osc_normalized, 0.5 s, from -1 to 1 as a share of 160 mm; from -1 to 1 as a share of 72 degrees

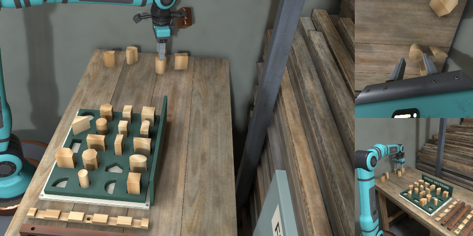R 624 288 89, 0 0 -100, -23 97 0, 46. Camera 695 -863 791, 0 75 -67, 100 3 4

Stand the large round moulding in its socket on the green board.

[0.003, 0.012, -0.014, -0.006, 0.001, -0.012, 0.16]
